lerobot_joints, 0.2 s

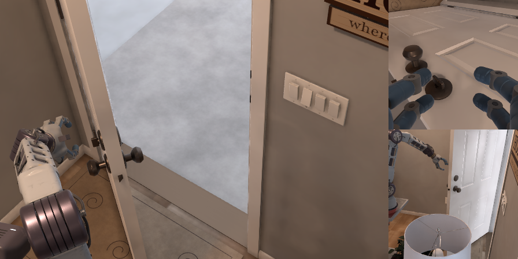R joints -61 11 109 -51 30 51, 637 493 1224, 63 34 -70, 41 62 67, 50, tips 18 -33 147, 18 33 147, -18 33 147, -18 -33 147. Torso joints 464. Base. Camera 16 -507 2506, 50 42 -76, 59 -80 -6
{"j1.pos": -61.3, "j2.pos": 10.9, "j3.pos": 108.8, "j4.pos": -51.2, "j5.pos": 30.0, "j6.pos": 51.3, "grip.pos": 40, "thumb_x.pos": 18.4, "thumb_y.pos": -33.1, "thumb_z.pos": 146.8, "index_x.pos": 18.4, "index_y.pos": 32.8, "index_z.pos": 147.0, "middle_x.pos": -18.4, "middle_y.pos": 32.8, "middle_z.pos": 147.0, "ring_x.pos": -18.4, "ring_y.pos": -33.1, "ring_z.pos": 146.6, "t1.pos": 463.6, "forward.pos": 0.0, "left.pos": 0.0, "turn_left.pos": 0.0}

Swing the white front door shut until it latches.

{"j1.pos": -60.2, "j2.pos": 12.3, "j3.pos": 107.6, "j4.pos": -54.2, "j5.pos": 28.8, "j6.pos": 54.5, "grip.pos": 40, "thumb_x.pos": 18.4, "thumb_y.pos": -33.0, "thumb_z.pos": 147.0, "index_x.pos": 18.4, "index_y.pos": 32.7, "index_z.pos": 147.1, "middle_x.pos": -18.4, "middle_y.pos": 32.7, "middle_z.pos": 147.1, "ring_x.pos": -18.4, "ring_y.pos": -32.6, "ring_z.pos": 147.1, "t1.pos": 463.6, "forward.pos": 0.0, "left.pos": 0.1, "turn_left.pos": 0.0}
